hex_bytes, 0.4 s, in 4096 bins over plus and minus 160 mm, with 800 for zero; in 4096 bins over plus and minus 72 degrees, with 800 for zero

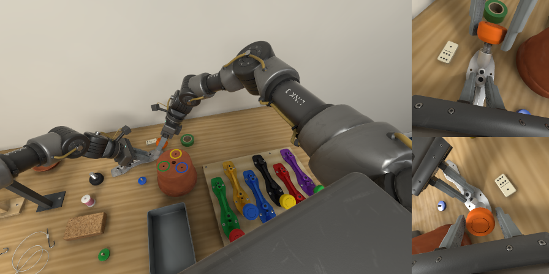R -190 586 467, -49 82 -30, -3 33 94, 58. L -255 616 425, 55 77 33, 52 0 -85, 19. Base. Camera 623, 0 76 65, 100 0 0

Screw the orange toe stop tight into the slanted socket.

80380280080C7FC2B478C800800800800800800EBB800800800
